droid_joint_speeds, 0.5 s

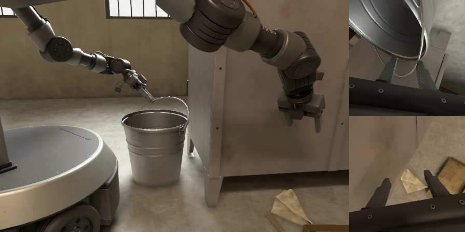R joints 20 46 -6 48 -40 -17 -139, 562 -648 323, 60 -5 -80, -9 -100 0, 70. L joints 27 -5 -2 51 -63 -41 7, 551 -17 312, 16 -73 -67, 84 45 -30, 40. Torso joints 368. Camera -268 -805 576, 75 60 -29, 62 -78 0

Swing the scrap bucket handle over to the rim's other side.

[0.00, 0.00, 0.00, 0.00, 0.00, 0.00, 0.00, 0.36, -0.13, 0.02, -0.13, 0.44, -0.18, -0.07, -0.07, 0.64, 0.000]
